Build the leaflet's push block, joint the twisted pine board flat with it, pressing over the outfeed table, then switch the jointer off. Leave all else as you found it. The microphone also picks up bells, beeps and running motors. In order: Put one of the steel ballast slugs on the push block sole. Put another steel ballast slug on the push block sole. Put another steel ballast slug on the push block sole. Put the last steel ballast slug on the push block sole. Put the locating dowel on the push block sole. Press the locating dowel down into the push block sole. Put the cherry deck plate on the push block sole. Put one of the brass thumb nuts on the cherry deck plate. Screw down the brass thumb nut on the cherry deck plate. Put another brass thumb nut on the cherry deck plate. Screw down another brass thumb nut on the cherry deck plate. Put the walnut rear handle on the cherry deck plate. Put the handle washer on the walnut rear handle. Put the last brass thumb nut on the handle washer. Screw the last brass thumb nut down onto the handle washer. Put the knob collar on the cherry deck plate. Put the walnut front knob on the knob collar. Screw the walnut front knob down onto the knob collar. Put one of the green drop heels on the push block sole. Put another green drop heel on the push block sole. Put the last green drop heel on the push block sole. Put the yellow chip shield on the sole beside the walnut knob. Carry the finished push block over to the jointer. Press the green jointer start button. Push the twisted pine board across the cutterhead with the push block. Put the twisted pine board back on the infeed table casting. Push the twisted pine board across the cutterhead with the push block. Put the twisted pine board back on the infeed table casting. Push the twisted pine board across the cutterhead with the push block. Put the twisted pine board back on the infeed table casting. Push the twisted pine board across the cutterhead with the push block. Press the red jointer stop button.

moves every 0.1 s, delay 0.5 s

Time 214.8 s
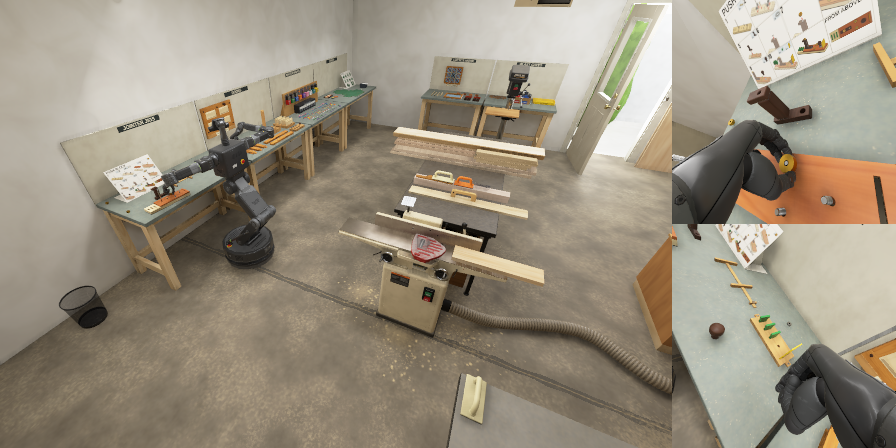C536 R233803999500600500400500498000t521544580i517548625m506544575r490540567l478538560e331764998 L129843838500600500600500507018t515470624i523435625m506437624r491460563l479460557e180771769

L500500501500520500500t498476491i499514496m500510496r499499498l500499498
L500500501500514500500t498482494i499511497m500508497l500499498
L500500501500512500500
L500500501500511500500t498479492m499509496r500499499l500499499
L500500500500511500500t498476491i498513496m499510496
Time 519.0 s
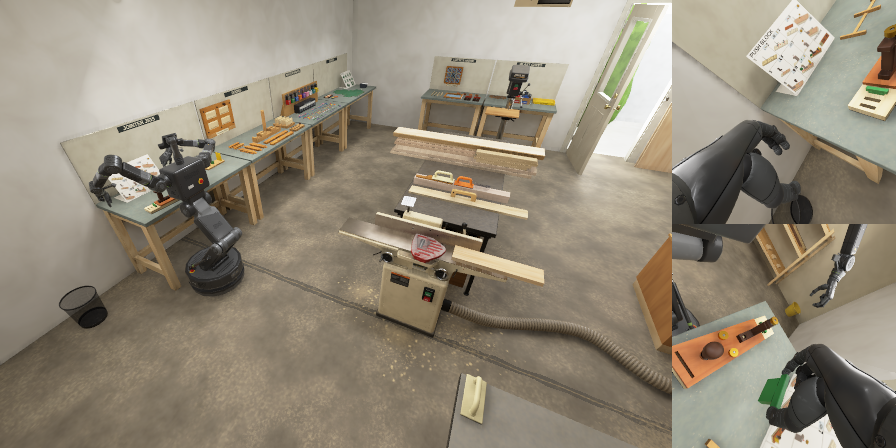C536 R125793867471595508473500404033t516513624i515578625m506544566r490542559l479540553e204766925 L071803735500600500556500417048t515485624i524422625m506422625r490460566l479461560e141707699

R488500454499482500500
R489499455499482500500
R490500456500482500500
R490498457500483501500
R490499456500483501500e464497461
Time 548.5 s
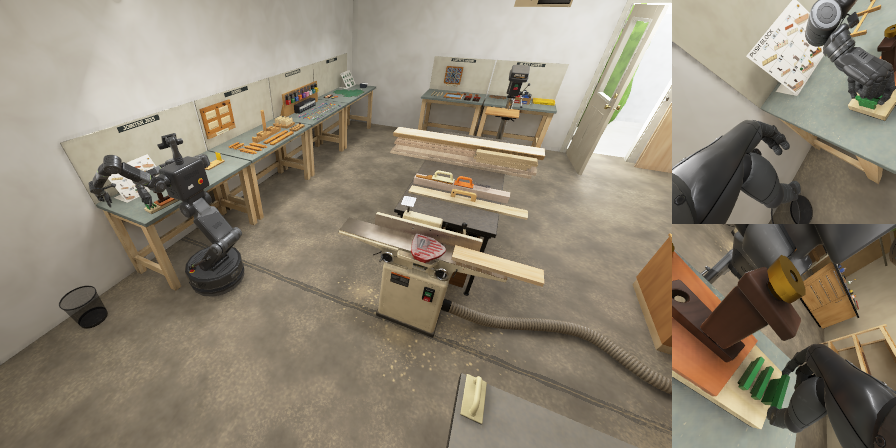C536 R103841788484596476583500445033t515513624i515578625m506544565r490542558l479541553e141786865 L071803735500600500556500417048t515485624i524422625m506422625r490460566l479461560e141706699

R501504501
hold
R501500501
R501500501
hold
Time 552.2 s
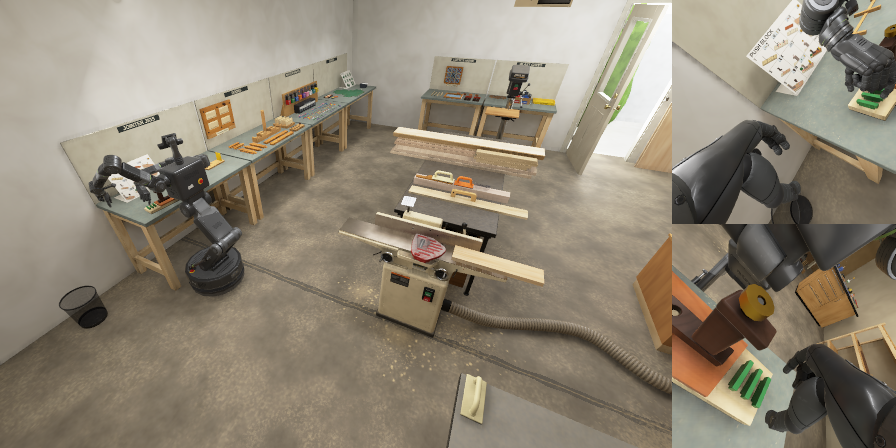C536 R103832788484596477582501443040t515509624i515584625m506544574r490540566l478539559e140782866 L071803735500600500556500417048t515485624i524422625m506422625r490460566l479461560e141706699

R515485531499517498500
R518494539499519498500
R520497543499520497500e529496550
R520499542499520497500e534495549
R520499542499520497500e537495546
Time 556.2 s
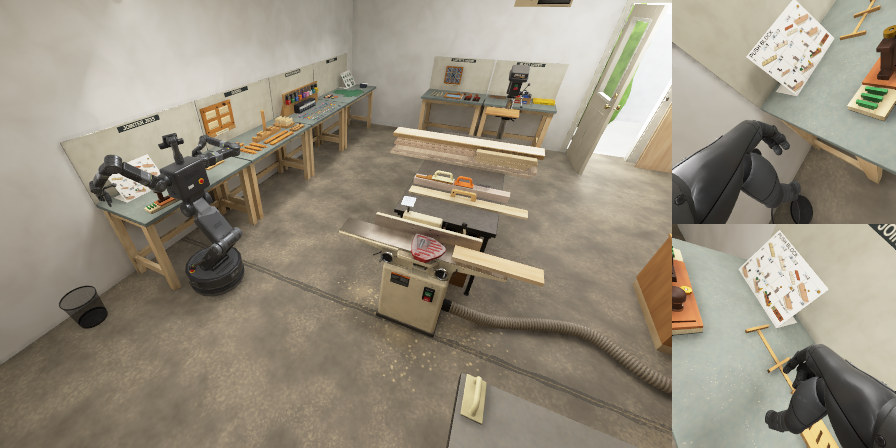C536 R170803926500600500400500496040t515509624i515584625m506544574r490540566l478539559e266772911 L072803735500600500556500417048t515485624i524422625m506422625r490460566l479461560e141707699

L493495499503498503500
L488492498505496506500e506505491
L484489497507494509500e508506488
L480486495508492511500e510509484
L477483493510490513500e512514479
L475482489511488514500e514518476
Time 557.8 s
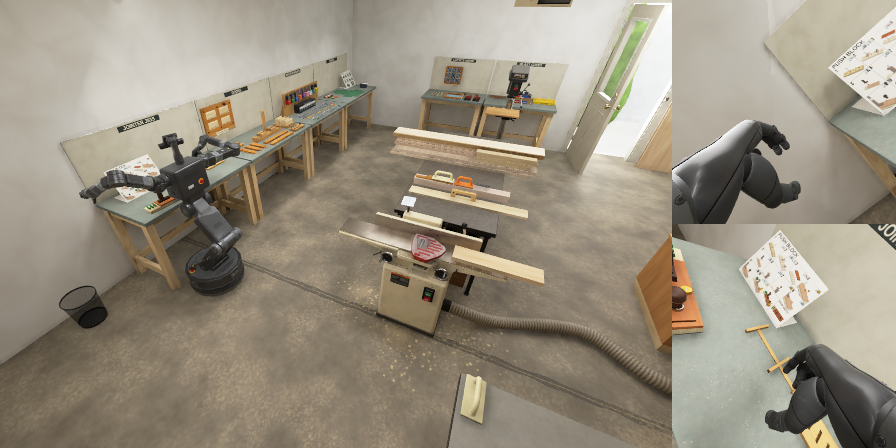C536 R170802926500600500400500496040t515509624i515584625m506544574r490540566l478539559e266772911 L049787725458588523573548452048t515485624i524422625m506422625r490460566l479461560e152724678

L498521516498505486500e483540494
L502521515490512486500e481534498
L507519514485518487500e480528501
L511515514483523489500e480523503
L515509515484526490500e479518505
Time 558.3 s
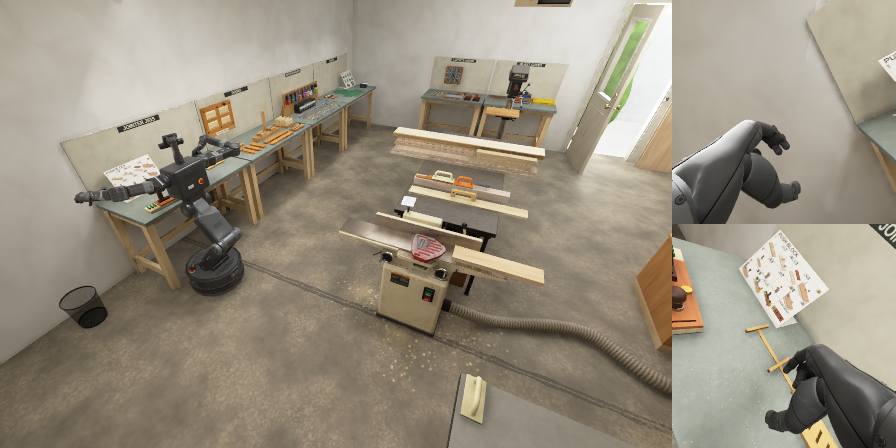C536 R170802926500600500400500496040t515509624i515584625m506544574r490540566l478539559e266772911 L043791720456585530584550479048t515485624i524422625m506422625r490460566l479461560e151745668

L518504516485530491500e478517506
L520498517488532493500e477513508
L520493517490533495500
L520490516492534497500
L519487514494533498500
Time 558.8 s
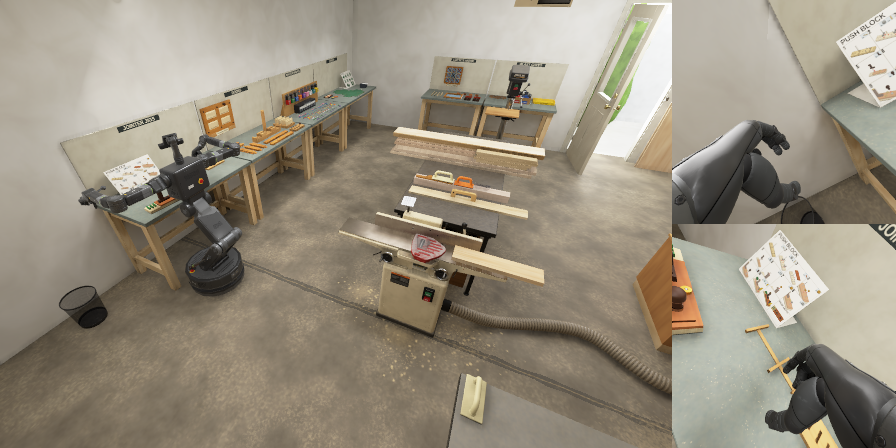C536 R169802926500600500400500496040t515509624i515584625m506544574r490540566l478539559e266772911 L046802727482596521585526454048t515485624i524422625m506422625r490460566l479461560e142762667

L518485511496531499500
L516485508497528500500
R499500500 L514486506498525500500
L511487505499521500500
L509489504500517500500e491498505
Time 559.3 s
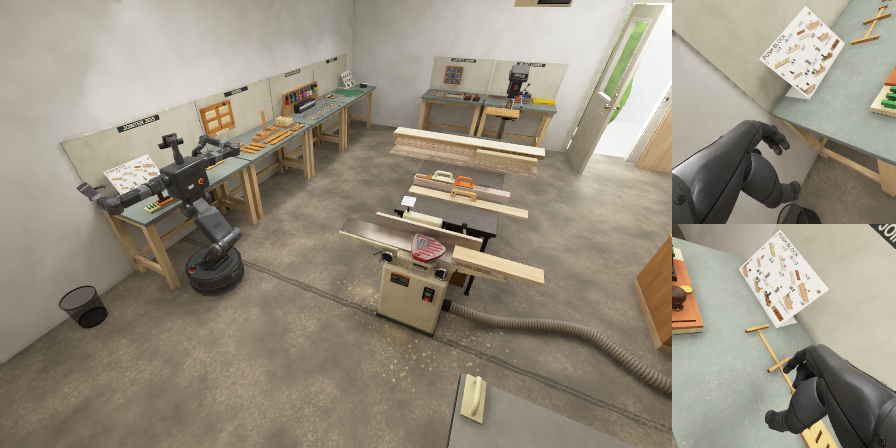C536 R170802926500600500400500496040t515509624i515584625m506544574r490540566l478539559e266772911 L057801735499600505548505412048t515485624i524422625m506422625r490460566l479461560e131767671

Re500501501 L506492503500512500500e494497503
L503496501500507500500e496498502
L501499501e498500501
L500499500500501500500e499500500
Le499500500
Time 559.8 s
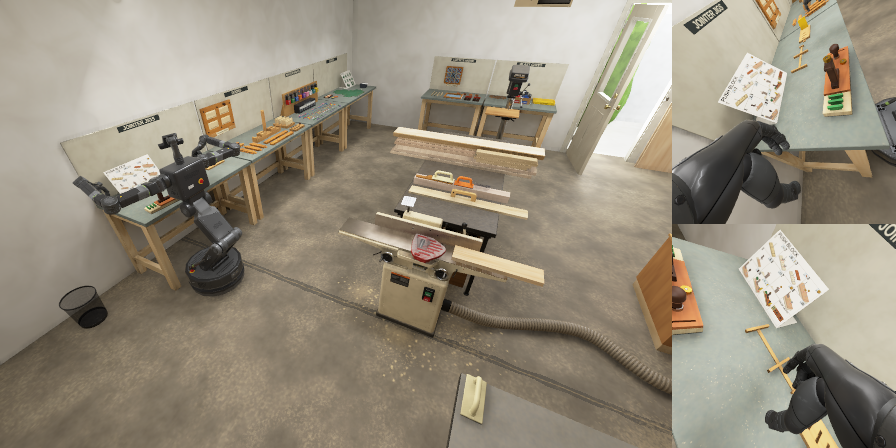C536 R169802926500600500400500496040t515509624i515584625m506544574r490540566l478539559e266772911 L065793739500600500503500400048t515485624i524422625m506422625r490460566l479461560e124768675

hold
hold
hold
hold
L499500502
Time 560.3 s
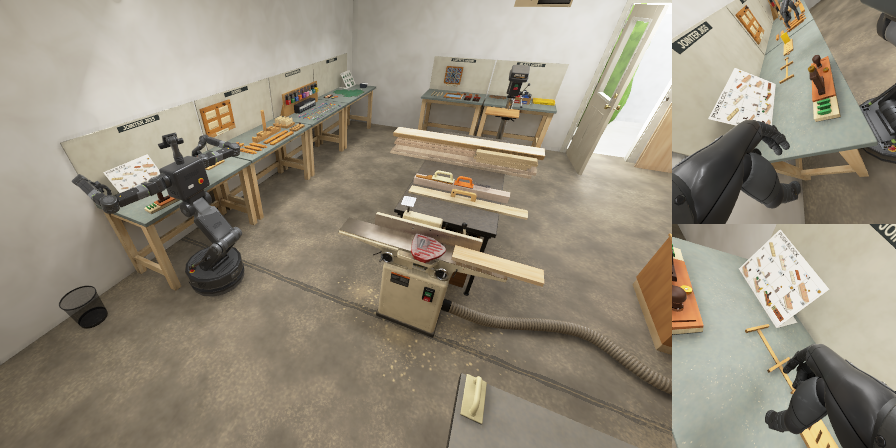C536 R169803926501600500400501496040t515509624i515584625m506544574r490540566l478539559e266772911 L067791739500600500491500400048t515485624i524422625m506422625r490460566l479461560e122768677

hold
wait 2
B500499500
B500495500
B501489500
B502482500
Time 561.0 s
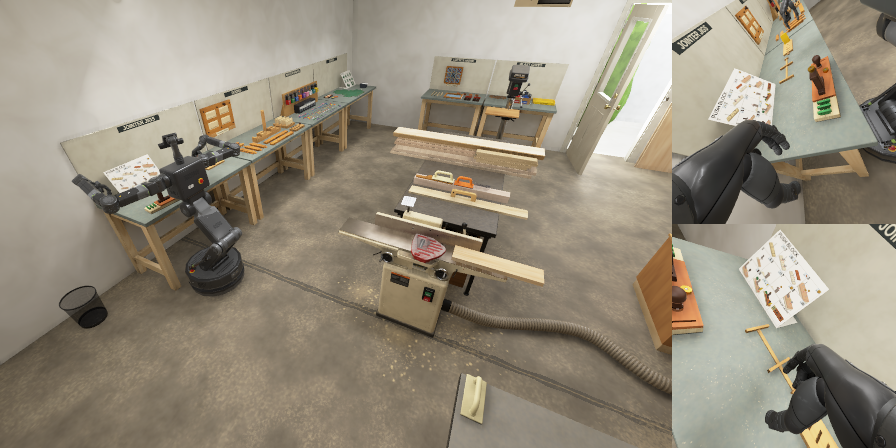C536 R169802926500600500400500496040t515509624i515584625m506544574r490540566l478539559e266772911 L067791739500600500490500400048t515485624i524422625m506422625r490460566l479461560e122768677

B503476500
B503469500
B503464500
B504458500
B505453500
B505448501
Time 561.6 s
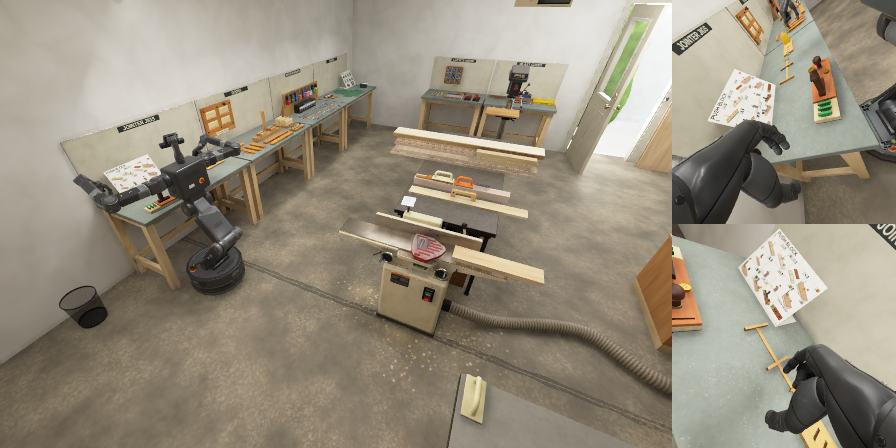C536 R170802928501600500400501496040t515509624i515584625m506544574r490540566l478539559e267772915 L068792741500600501491501400048t515485624i524422625m506422625r490460566l479461560e123768681

B505444501
B506441500
B506438500
B506435500
B506434500
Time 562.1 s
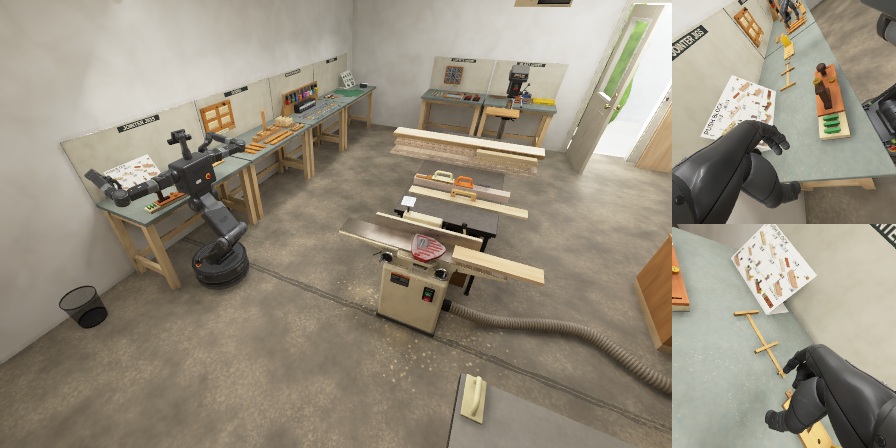C536 R178802948501600500400501496040t515509624i515584625m506544574r490540566l478539559e275772934 L076791762500600501491501400048t515485624i524422625m506422625r490460566l479461560e131768700

B507432500
B507432501
B507431501
B507433500
B506433500
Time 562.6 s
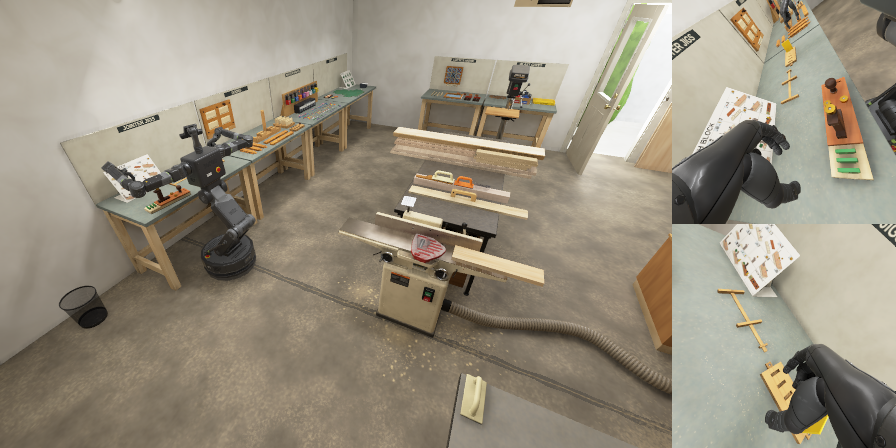C536 R190802979501600500400501496040t515509624i515584625m506544574r490540566l478539559e286772964 L088791792500600500491500400048t515485624i524422625m506422625r490460566l479461560e143768730

B506435500
B506438500
B506442500
B505446500
B505450500
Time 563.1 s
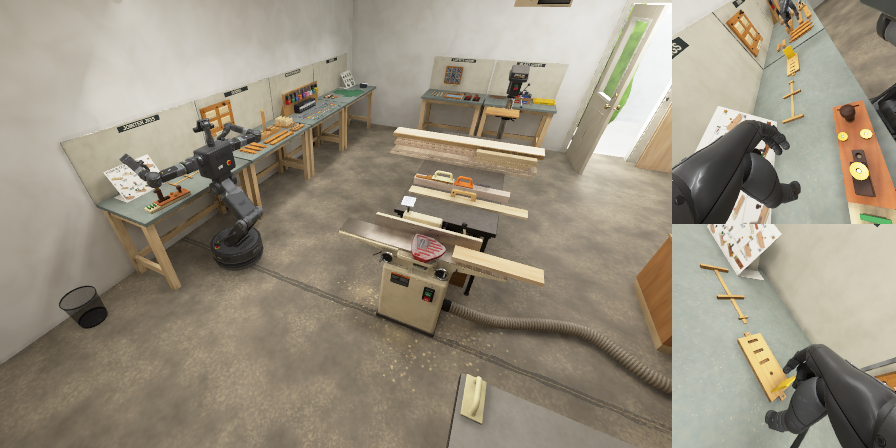C536 R203803999500600500400500496040t515509624i515584625m506544574r490540566l478539559e299772999 L101791827500600500491500400048t515485624i524422625m506422625r490460566l479461560e156768764

B505455500
B504460500
B503465500
B503471500
B502478501
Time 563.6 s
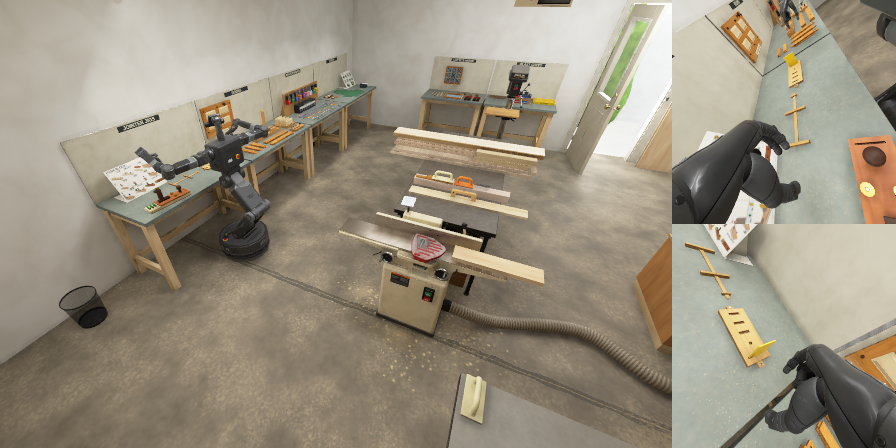C536 R215803999500600500400500496040t515509624i515584625m506544574r490540566l478539559e311772999 L113791858500600500491500400048t515485624i524422625m506422625r490460566l479461560e168768795

B501484500
B501490500
hold
hold
hold
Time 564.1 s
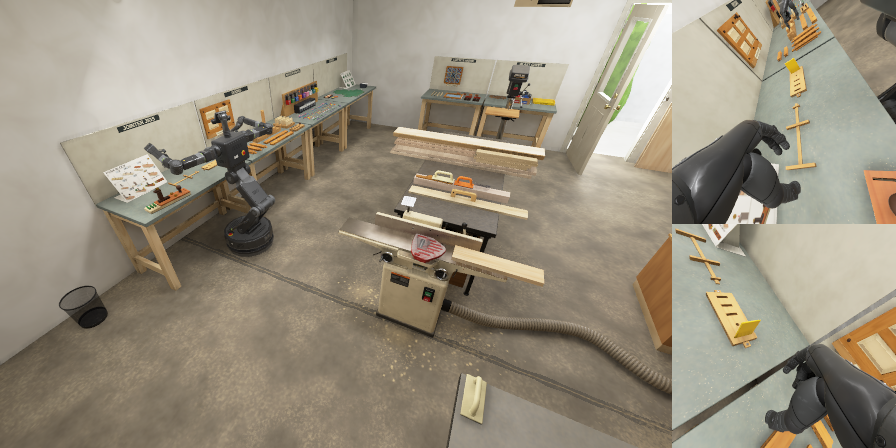C536 R222803999500600500400500496040t515509624i515584625m506544574r490540566l478539559e318772999 L121791877500600500491500400048t515485624i524422625m506422625r490460566l479461560e175768814

hold
hold
hold
L503502511500501500500t500496500i500503501m500504500
L506505523t500490500i500509501m500510500
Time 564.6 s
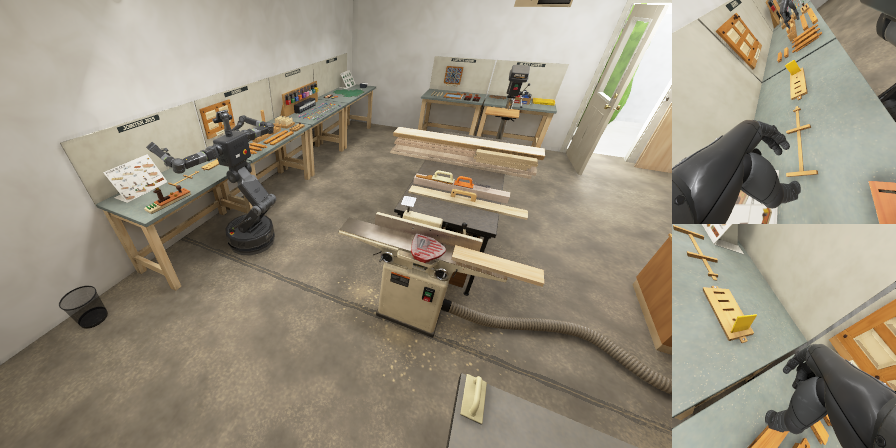C536 R224803999500600500400500495040t515509624i515584625m506544574r490540566l478539559e320772999 L122791881500600500491500400048t515485624i524422625m506422625r490460566l479461560e177768818

L511508538500503500500t500488500i500512500m500512500
L515509549500504500500t500489500i500513500m500512500
L517510554500504500500t500492500i500506500m500506500
L517511555500504500500t500497500i500504500m500504500
L516511554500504500500m500501500
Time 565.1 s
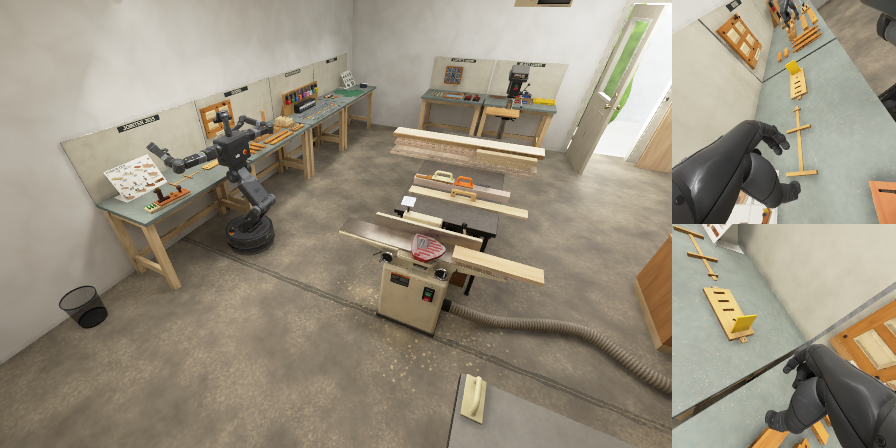C536 R224803999500600500400500496040t515509624i515584625m506544574r490540566l478539559e320772999 L122791881500600500491500400048t515485624i524422625m506422625r490460566l479461560e177768819

L517511554500504500500t500494498i499506498m500505498r500500499l500500499e476504522
L517511553501504500500t500499500i500501500m500501500r500501500l500501500e475503526
L517511553501504500500t500495499i499503499m500503499r500500499l500500499e475504528
L516511552500503500500t501489497i499505499m500505498r500500497l500500498
L516510552500503500500t500501500i500499500m500498500r500500501l500500501
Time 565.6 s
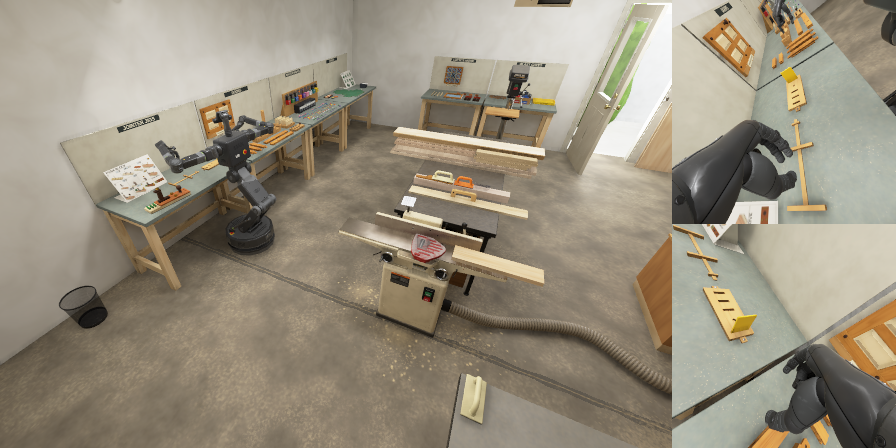C536 R224803999501600500400501496040t515509624i515584625m506544574r490540566l478539559e320772999 L130796905500600500485500401019t515470624i524436626m506437626r490460566l479461560e169770825

L517511553501504500500t500505501l500500501
L517511553501504500500r500500502
L517511553501504500500e479504546
L516511552500504500500e482503546
L516511552500504500500e485504548
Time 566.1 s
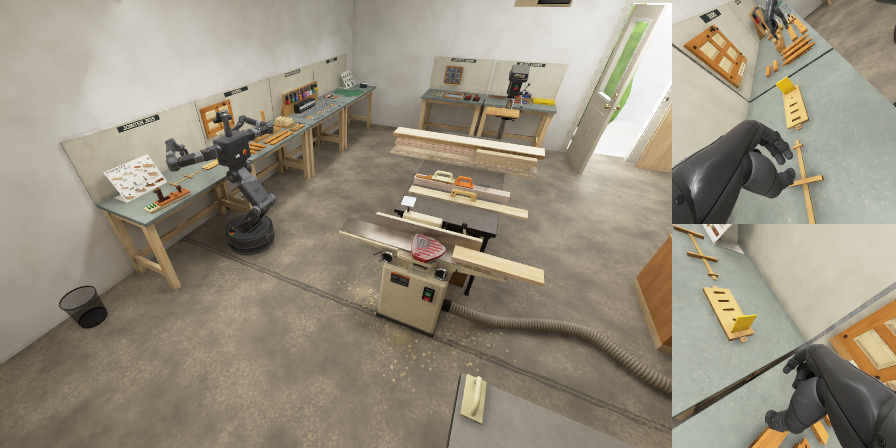C536 R224803999501600500400501496040t515509624i515584625m506544574r490540566l478539559e320773999 L139802932500600499478499402008t515464623i523441624m506441624r490460564l479461559e156772839

L517511553501504500500e487503553
L517511553501504500500e491504551
L517510552501504500500
L517509551501503500500
L516511550500503501500
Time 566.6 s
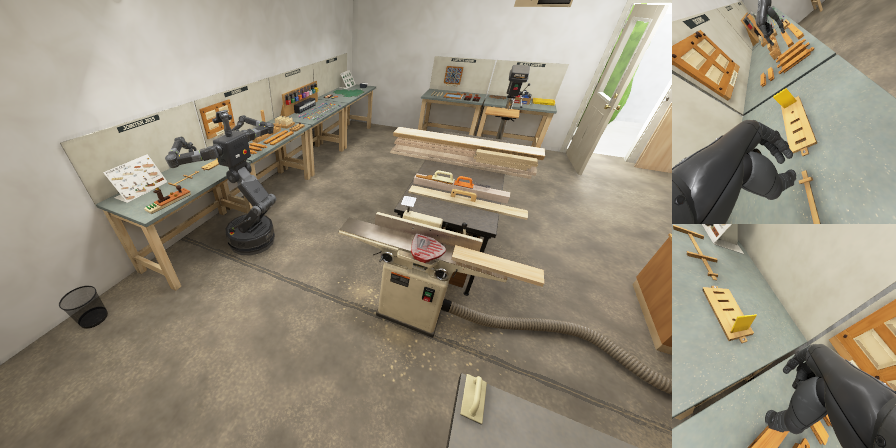C536 R223803999501600500400501496040t515509624i515584625m506544574r490540566l478539559e320772999 L148808959500600500471500404016t515469624i523438625m506438625r490460566l478461560e145775861

L517510551500504501500
L518510553501504500500
L517511553501504500500e512502553
L517511551501504500500
L517510552501504501500
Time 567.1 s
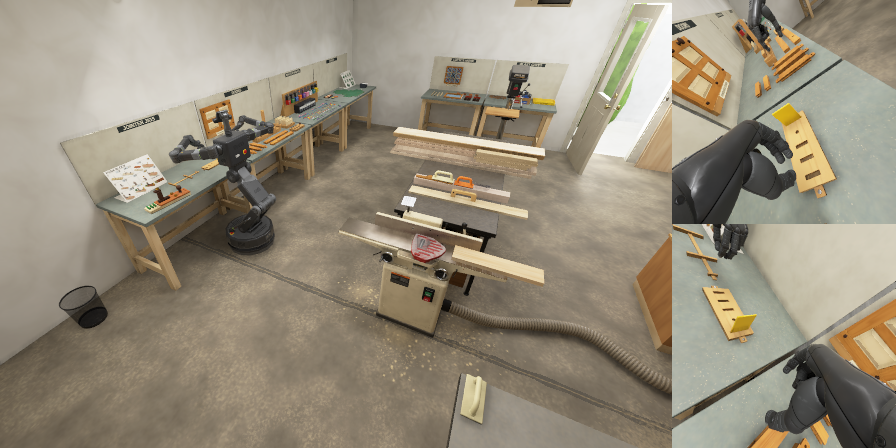C536 R223803999501600500400501496040t515509624i515584625m506544574r490540566l478539559e320772999 L157813984501600500465500406016t515469624i523438625m506438625r490460566l478461560e141777888

L517509550501503500500e524498552
L514508541501503500500e522491543
L510505530
L504502515501501501500
hold
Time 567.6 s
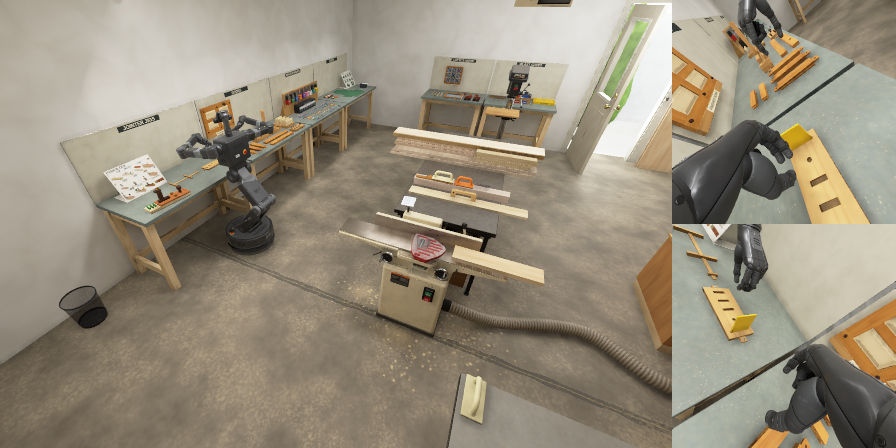C536 R223803999501600500400501496040t515509624i515584625m506544574r490540566l478539559e320773999 L167820999500600499458499409016t515469624i523438625m506438625r490460566l478461560e147779916

hold
hold
hold
hold
hold
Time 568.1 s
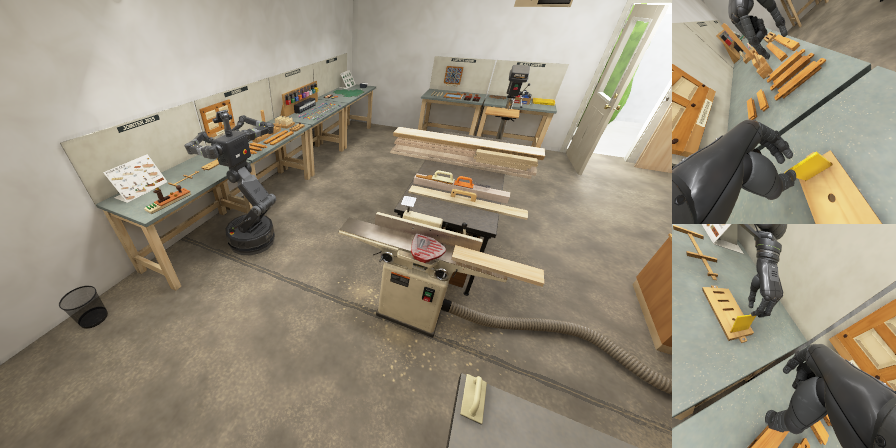C536 R224803999501600500400501496040t515509624i515584625m506544574r490540566l478539559e320772999 L173824999500600499454499411016t515469624i523438625m506438625r490460566l478461560e157778934

L501498498
hold
hold
hold
L503504497
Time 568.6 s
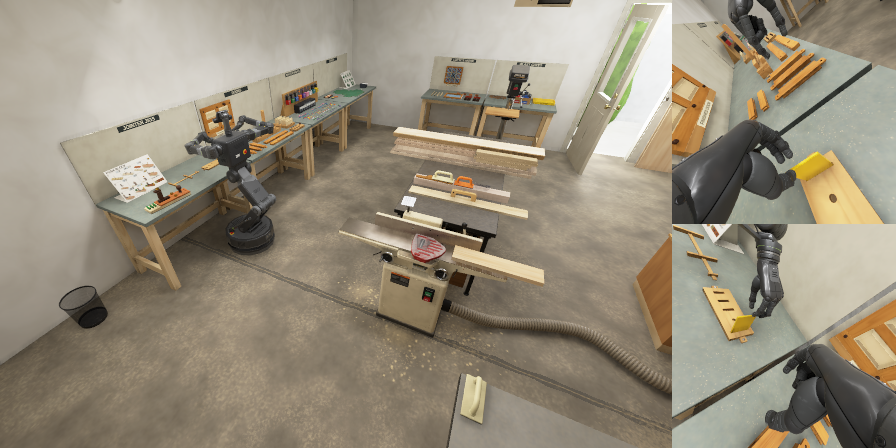C536 R223803999501600500400501495040t515509624i515584625m506544574r490540566l478539559e320772999 L173824999500600500454500411016t515469624i523438625m506438625r490460566l478461560e157778934

L506510496500499500500
L508516495
L507518495
L505518496
L502515498
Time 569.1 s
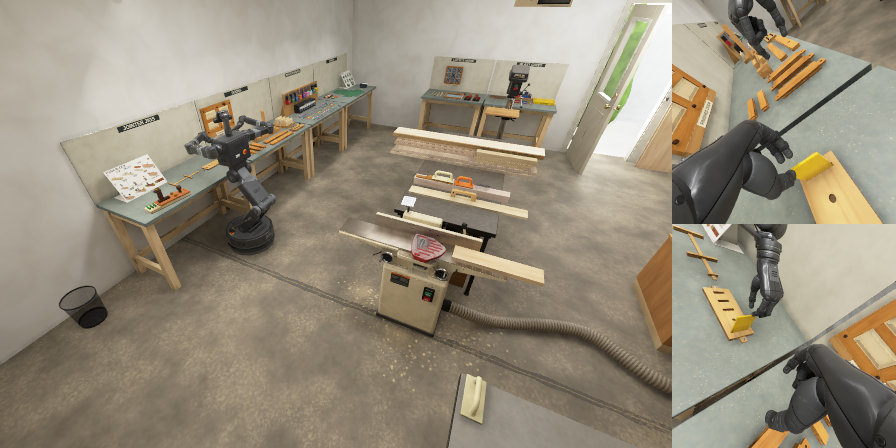C536 R223803999501600500400501496040t515509624i515584625m506544574r490540566l478539559e320772999 L173823999500600500454500411016t515469624i523438625m506438625r490460566l478461560e156778934

L500511499
L500507499
L500503499
hold
hold
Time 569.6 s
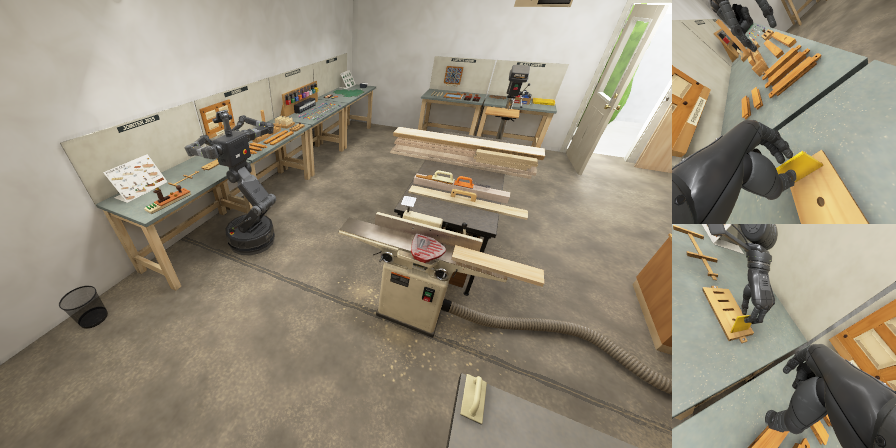C536 R223803999501600500400501496040t515509624i515584625m506544574r490540566l478539559e320772999 L176832999500600500455500411016t515469624i523438625m506438625r490460566l478461560e156782932

Lt500496500i500504500m500504500
hold
Li500504500m500504500
Lt500497500i500504500m500504500
Lt499497500i500504500m500504500
Li500504500m500504500
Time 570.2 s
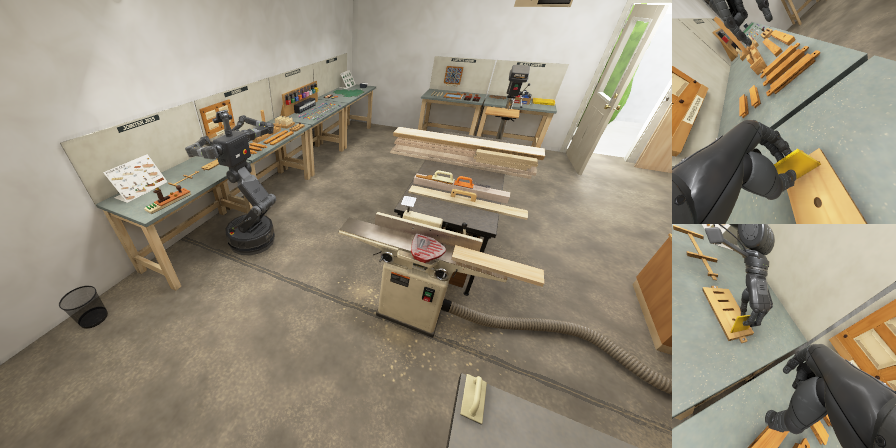C536 R223803999501600500400501496040t515509624i515584625m506544574r490540566l478539559e320772999 L176835999500600500455500411016t515469624i524438625m506438625r490460566l478461560e157784932

Lt500497500i500504500m500505500
Lt500501500i500502500m500505500
Lt501496499i499501499m500501499
Lt501489496i499503498m500502497r500500497l501500498
Lt502484495i499505498m500503497
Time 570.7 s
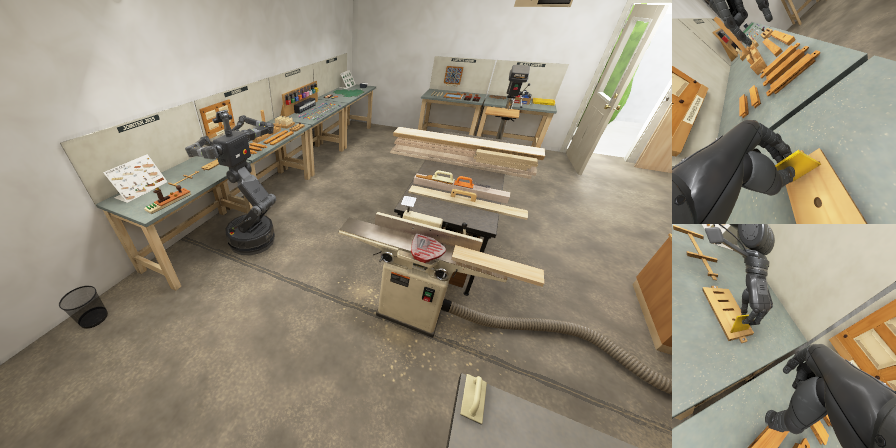C536 R223803999501600500400501496040t515509624i515584625m506544574r490540566l478539559e320772999 L176835999500600500455500411005t515464624i524444625m506444625r490460566l478461560e157784932

Lt501486495m499505497r500500497l501500497
Lt501488496i498507498r500500497
Li498507497m499506497r500500497l501500497
Lr500500497
Lr500500497l500500498
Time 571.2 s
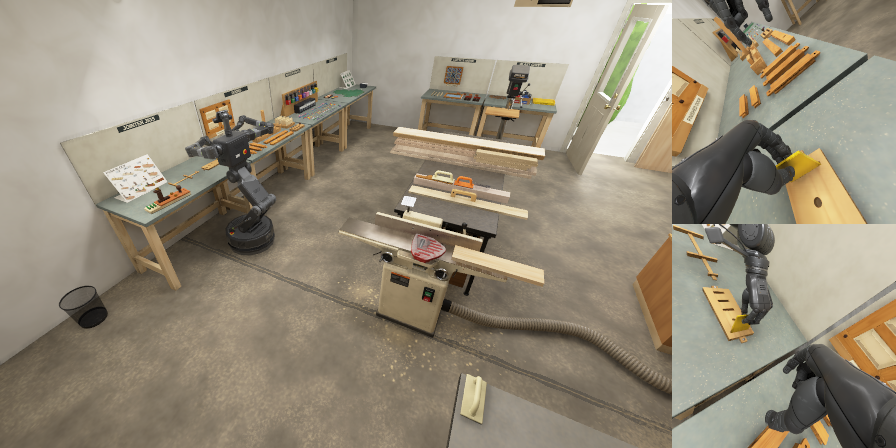C536 R223803999501600500400501496040t515509624i515584625m506544574r490540566l478539559e320772999 L176835999500600500455500411001t515462624i523446625m506446625r490460564l479461559e157784932

Ll500500498
hold
Lr500499498l500499498
hold
L500496499
L500490499t501488496r499499499l500499499
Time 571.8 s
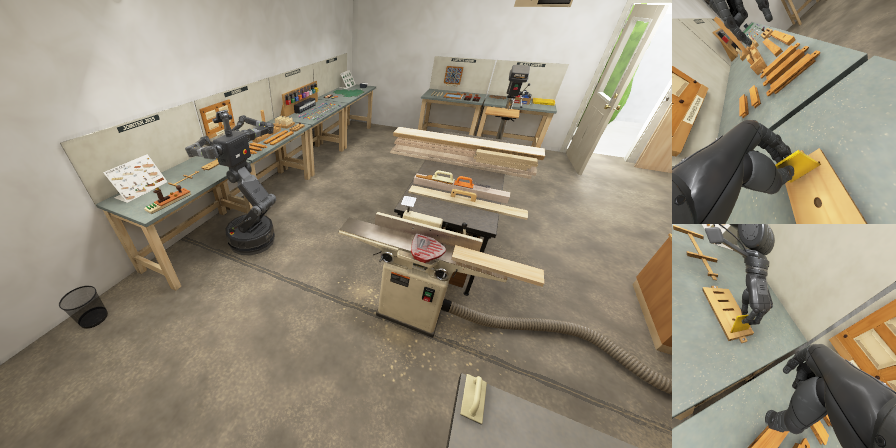C536 R223803999501600500400501496040t515509624i515584625m506544574r490540566l478539559e320772999 L176835999500600500455500411000t515462624i523446625m506446625r491460559l479461554e157784932

L499484495
L499480489
L497482476r500498499l500499499e486488480
L495488460e479490464
L493494447500501500500
L493497443
L493497442500502499500
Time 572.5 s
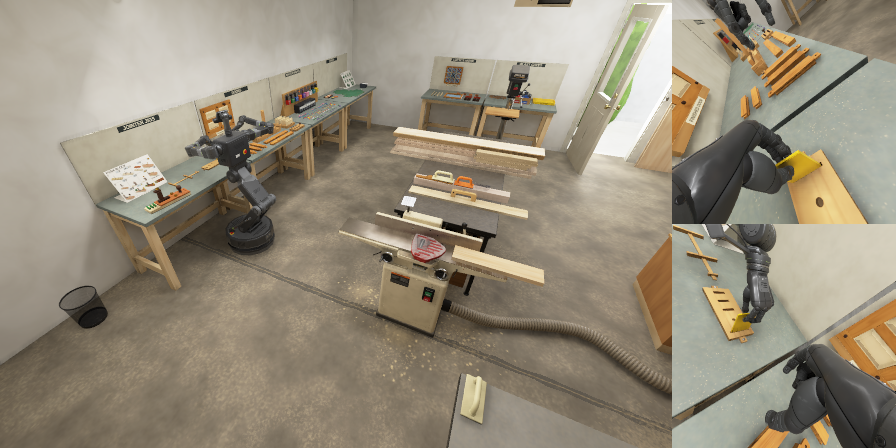C536 R223803999501600500400501496040t515509624i515584625m506544574r490540566l478539559e320772999 L176832999500600500455500411001t515462624i523446625m506446625r490459557l478459551e156782932

L493498441
L493498441499502499500e491498445
L493497442
L493497442499502500500
L493498441
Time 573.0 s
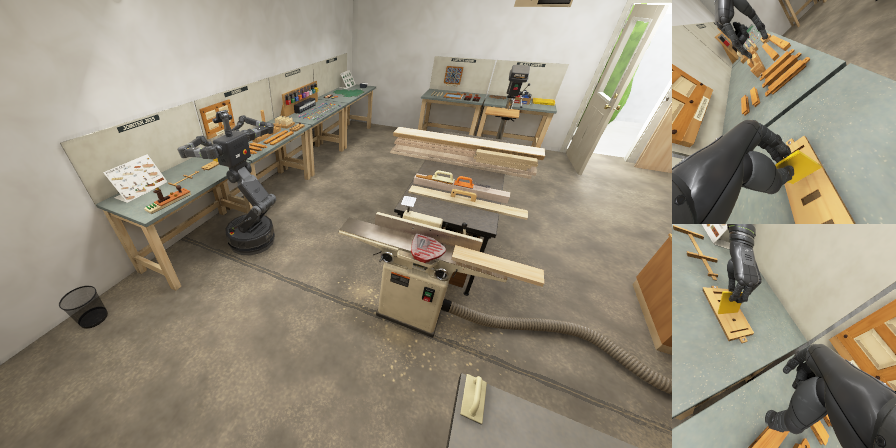C536 R223803999501600500400501496040t515509624i515584625m506544574r490540566l478539559e320773999 L173826999499600500454500411000t515462624i523446625m506446625r490457556l478458551e146779913

L492498441500502500500
L492498442e511496443
L492498443500502499500
L492497443
L492498442499502500500
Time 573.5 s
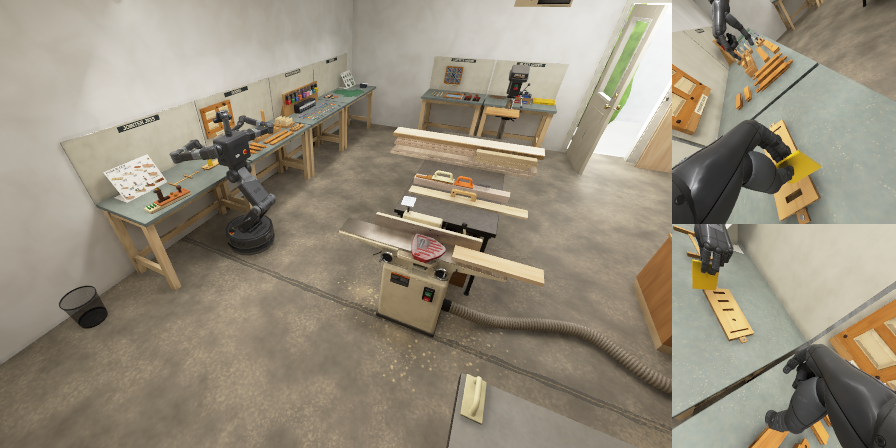C536 R223803999500600500400500495040t515509624i515584625m506544574r490540566l478539559e320772999 L169825982500600500452500412000t515462624i523446625m506446625r490457556l478458551e141779885

L492497442
L492498443
L492498441499501499500
L492498442500502499500
L492498443
